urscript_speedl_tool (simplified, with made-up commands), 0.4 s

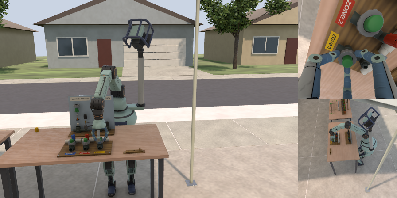R -332 617 1430, 0 100 0, -9 0 100, 42, tips 0 -29 146, 25 14 146, -25 14 146. Base. Camera 685, 0 23 97, 100 1 0

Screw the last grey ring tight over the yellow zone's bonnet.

speedl(in_tool([0.000, 0.000, 0.000, 0.00, 0.00, -0.41]), a=5)
rq_move(177)
set_thumb([0.000, -0.038, 0.012])
set_index([0.046, 0.025, 0.017])
set_middle([-0.045, 0.030, 0.018])
set_base([0.000, 0.000, 0.000])
